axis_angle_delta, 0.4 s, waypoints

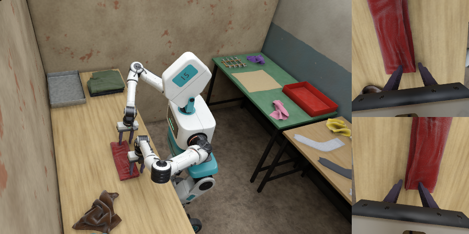R 402 -144 828, 13 2 -99, 99 11 13, 55. L 371 106 828, 12 2 -99, -98 -12 -13, 55. Base. Camera 550 1067 2134, -28 -70 -66, -96 27 11

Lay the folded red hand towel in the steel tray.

right position: 0.0 0.1 -1.2; rotation: 0.18 -0.98 0.03 1.7
left position: 0.0 -0.2 -1.3; rotation: 0.14 -0.99 0.00 1.7
base: 0.0 0.0 0.0
